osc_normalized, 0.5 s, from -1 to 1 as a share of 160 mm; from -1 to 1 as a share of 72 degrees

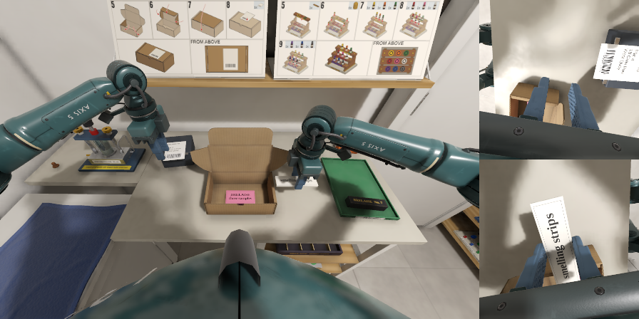R 445 -176 109, 1 0 -100, -100 1 -1, 35. L 491 225 185, -2 -6 -100, 100 -1 -2, 28. Base. Head 0 46. Camera 110 0 545, 70 0 -72, 0 -100 0

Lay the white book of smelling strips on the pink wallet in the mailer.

[-0.010, 0.690, -0.026, 0.002, -0.001, 0.003, 0.40, 0.000, 0.000, 0.000, 0.000, 0.000, 0.000, 0.49, 0.000, 0.000, 0.000, 0.000, 0.000]
